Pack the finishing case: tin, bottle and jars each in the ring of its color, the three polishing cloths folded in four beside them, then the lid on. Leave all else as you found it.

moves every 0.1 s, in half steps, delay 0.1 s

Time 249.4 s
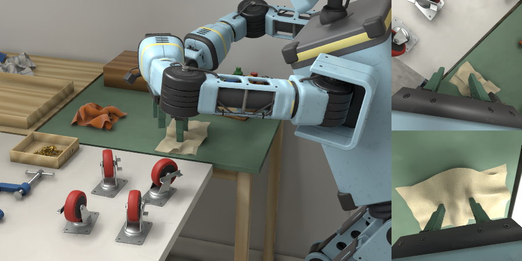C526 R490721694500600500482500402057e544644744 L475694661499600500475500597058e492638585

R500508500499500498495
hold
R502508499500500500495
hold
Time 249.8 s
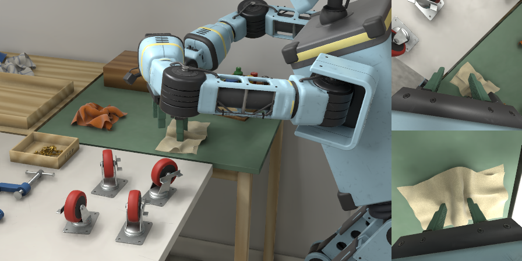C526 R490721694500600500482500402049e544644744 L475694661499600500475500597058e492638585

hold
hold
R501506502499500498494
R501504502499500498490
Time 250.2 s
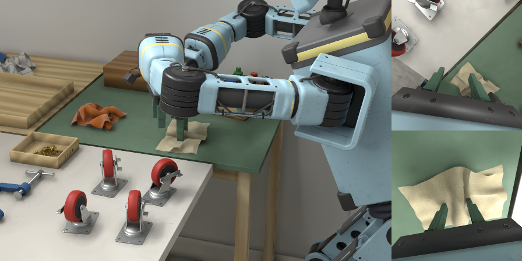C526 R490721694500600500482500402039e544643744 L475694660499600500475500597058e492638585

hold
hold
R502504499500500500494
hold
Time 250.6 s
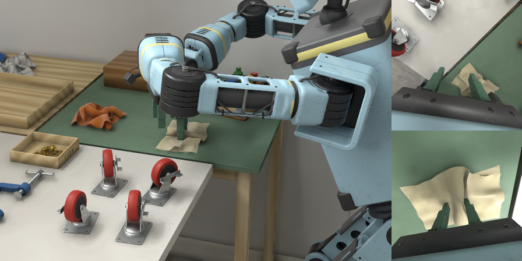C526 R490721694500600500482500402030e544644744 L475694661499600500475500597058e492638585

hold
hold
R500504500500500500495
hold
hold
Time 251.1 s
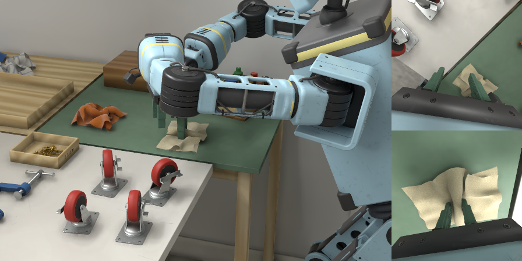C526 R490721694500600501482500402024e544644744 L475694661499600500475500597058e492638585

hold
R500504500498500501494
hold
hold
hold
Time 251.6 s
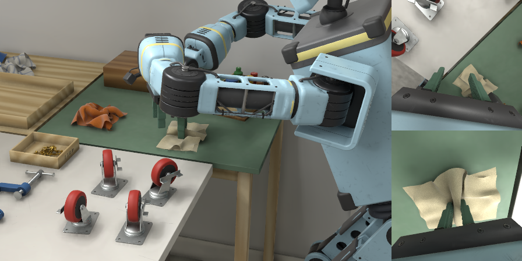C526 R490721694500600500482500402019e544644744 L475694661499600500475500597058e492638585

R501504498500500500495
hold
hold
R500504500
R500504500499500498495 L500500500
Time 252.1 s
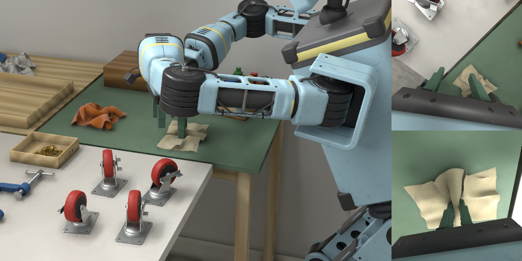C526 R490721694500600500482500402014e544644744 L475694661499600500475500597058e492638585

hold
hold
hold
R501504498500500500497
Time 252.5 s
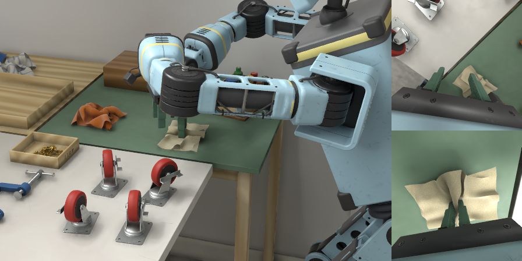C526 R490721694500600500482500402009e544644744 L475694661499600500475500597058e492638585

hold
R500504500500500500504
hold
R500504500500500500495
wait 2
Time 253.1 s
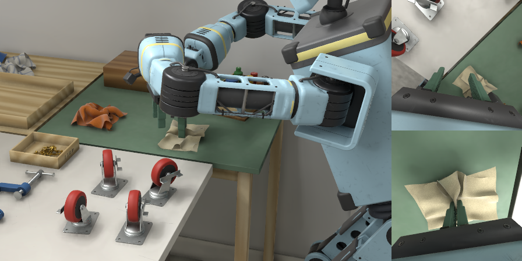C526 R490721694500600500482500402003e544644744 L475694661499600500475500597058e492638585

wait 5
R502490499
R502474499
R500456500
R500446500
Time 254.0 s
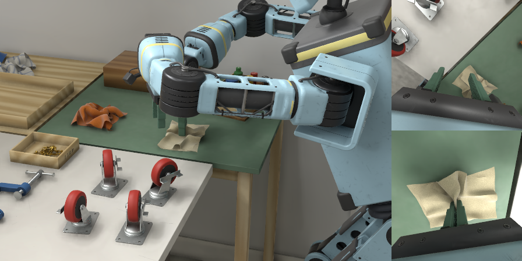C526 R490719694500600500482500402003e544642745 L475694661499600500475500597058e492638585

R502442501e508464506
R505442503500502500500e508462506
R511444509500506500500e512468515
R520448513499508498500e515466519
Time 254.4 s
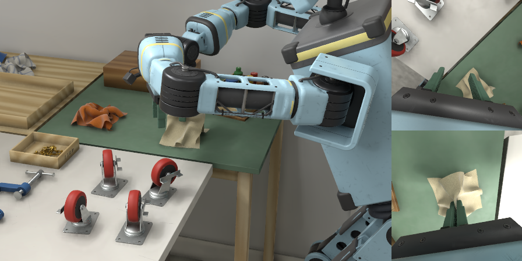C526 R490706695500600500481500402003e545635746 L475694661499600500475500597058e492638585

R526452520500512500500e522464527
R532456525500514500500
R536464527499514498500
R539468529499516498500
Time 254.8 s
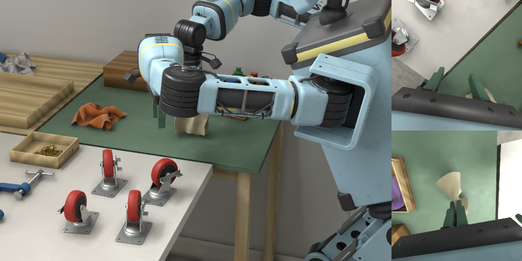C526 R496696699499600500473500404003e550628752 L475694660499600500475500597058e492639585

R539472531500518500500
R539472531500518500500
R532478525499514498500
R521484517501508498500
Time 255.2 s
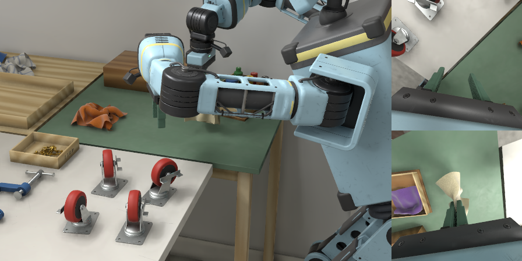C526 R505689705499600500461499408003e557623761 L475694661499600500475500597058e492638585

R510492508502504499500
R502498501500502500500
hold
hold
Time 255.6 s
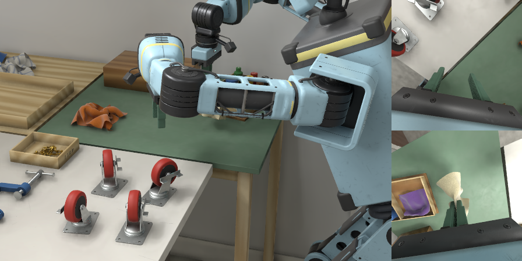C526 R507687708500600500457500410003e560622763 L475694660499600500475500597058e492638585

hold
hold
hold
hold
